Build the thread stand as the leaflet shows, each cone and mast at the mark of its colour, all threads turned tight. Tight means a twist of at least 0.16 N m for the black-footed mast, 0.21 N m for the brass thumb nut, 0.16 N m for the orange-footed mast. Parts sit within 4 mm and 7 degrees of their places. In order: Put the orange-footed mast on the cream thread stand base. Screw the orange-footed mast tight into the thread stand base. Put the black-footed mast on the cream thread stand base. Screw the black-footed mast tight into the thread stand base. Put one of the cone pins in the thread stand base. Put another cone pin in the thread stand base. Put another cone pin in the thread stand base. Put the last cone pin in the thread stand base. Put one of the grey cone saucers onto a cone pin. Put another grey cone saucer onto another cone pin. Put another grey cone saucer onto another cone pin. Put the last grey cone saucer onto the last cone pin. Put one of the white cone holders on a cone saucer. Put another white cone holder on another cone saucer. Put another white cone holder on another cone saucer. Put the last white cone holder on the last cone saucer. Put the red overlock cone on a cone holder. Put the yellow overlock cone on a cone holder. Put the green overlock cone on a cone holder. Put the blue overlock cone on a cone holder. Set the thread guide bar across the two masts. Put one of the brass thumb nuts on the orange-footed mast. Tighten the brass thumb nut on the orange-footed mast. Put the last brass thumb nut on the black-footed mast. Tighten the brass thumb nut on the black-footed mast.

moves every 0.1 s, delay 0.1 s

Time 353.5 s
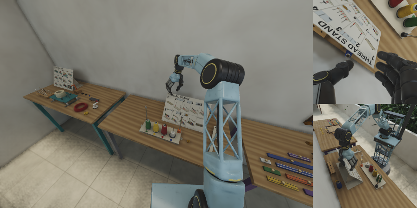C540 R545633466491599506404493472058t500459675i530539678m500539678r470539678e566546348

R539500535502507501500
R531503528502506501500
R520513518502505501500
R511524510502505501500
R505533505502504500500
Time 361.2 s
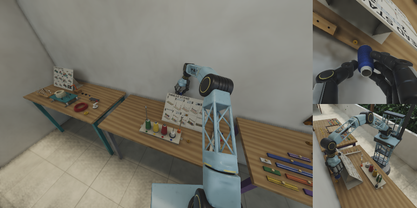C540 R566652484490599511401491486037t500471676i530522677m500531679r470521677e574566362

R498459500501505500500t500509498i500499500m500487497r500499500
R499452499500511500500t500512497i500497499m500486496r500497499
R499446499500517499500
R499446496500520499500t500510497m500487496
R496452491500521499500t500508498i500500501m500488497r500501500
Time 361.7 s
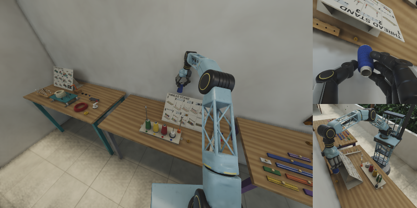C540 R565627483493599514401492507036t500471676i530520676m500531679r470519676e570559358

R495465481500522499500t500507498i500501501
R492480471500522499500t500506499i500502501
R489496464500519498500t500505498m500489497r500502500
R489507461499517498500t500505499i500502500r500502501
R488514458499517499500t500504499
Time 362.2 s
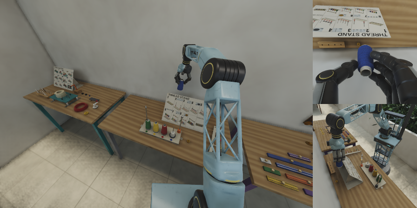C540 R561615470501599516410494544037t500471676i530521677m500531679r470521677e564542345

R487516452499519499500t500506498m500488497
R485519447499521499500t500508498i500499500m500487497r500499500
R484520446499521499500
R484521445499521499500
R485520445499521499500m500489498
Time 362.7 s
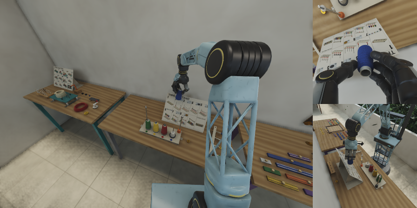C540 R554625443508599514433495574037t500471676i530522677m500531679r470521677e556525324

R485520446498521499500t500507498m500489497
R485520447498521499500t500506498i500501500
R484521447498521499500t500505499m500489497r500501500
R484520446498521499500m500490497
R485520446498521500500
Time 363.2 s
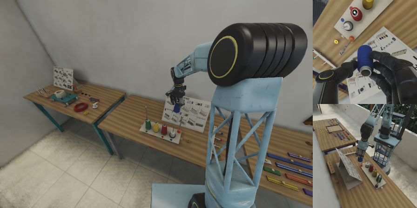C540 R545637413514599508467497594037t500470676i530522677m500531679r470521677e549516307

R486520447498521500500t500506498m500489497
R487520453498519500500t500507498r500499500
R489520463498517499500
R493519475498514500500t500508498i500499500m500488497
R496516488499509500500
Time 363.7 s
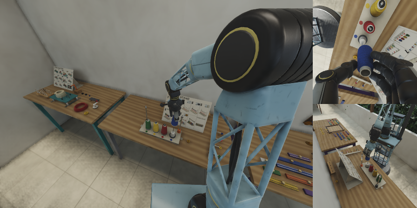C540 R539648389517599501502499600037t500470676i530522677m500530679r470521677e545512296

R499512496499505500500m500489498
Rt500507498
Rt500506498i500501500m500490497
Rm500490497r500501500
Rt500505499
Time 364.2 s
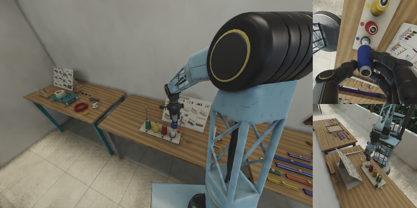C540 R538652387516599499508500600037t500470676i530522677m500531679r470521677e544512298

Rm500489497
R500500500t500508498i500499500m500488497r500499500
R500506500
R501515500
R501527500m500489497
